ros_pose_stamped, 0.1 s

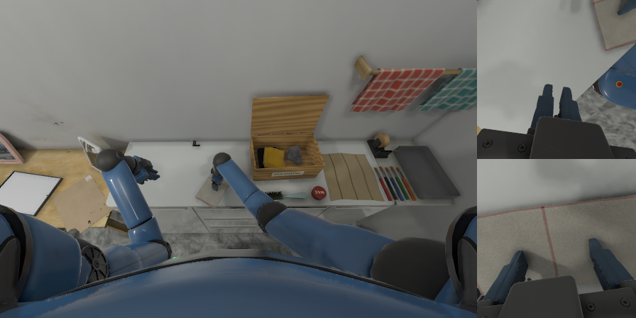R 506 98 16, 6 13 -99, 90 -43 0, 88. L 451 358 189, 26 -18 -95, -82 -56 -12, 13. Base. Head 0 58. Camera 99 0 882, 53 0 -85, 0 -100 0
right_pose: {position: {x: 0.5061, y: 0.0983, z: 0.0158}, orientation: {x: -0.844, y: -0.531, z: -0.062, w: 0.039}}
right_gripper: {position: 0.0876}
left_pose: {position: {x: 0.4511, y: 0.3578, z: 0.1891}, orientation: {x: 0.868, y: -0.471, z: 0.157, w: 0.016}}
left_gripper: {position: 0.0129}
base: {forward: 0.0000, left: 0.0000, turn_left: 0.000}
head: {pan: 0.002, tilt: 1.011}

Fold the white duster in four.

right_pose: {position: {x: 0.5034, y: 0.0933, z: 0.0135}, orientation: {x: -0.812, y: -0.580, z: -0.057, w: 0.039}}
left_pose: {position: {x: 0.4514, y: 0.3579, z: 0.1888}, orientation: {x: 0.868, y: -0.472, z: 0.156, w: 0.016}}
base: {forward: 0.0000, left: -0.0001, turn_left: 0.000}
